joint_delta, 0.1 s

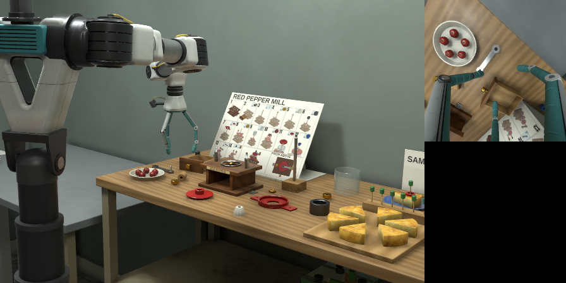R joints 84 17 -100 59 90 -77 61, 722 -131 77, 0 0 -100, 95 -32 0, 99, tips 0 -38 199, 57 33 200, -57 33 200. Torso joints 510. Base. Camera -1251 -803 566, 94 25 -21, 26 -96 1

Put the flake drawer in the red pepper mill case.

R506537500548496499511501t500500500i500500500m500500500 B500500500
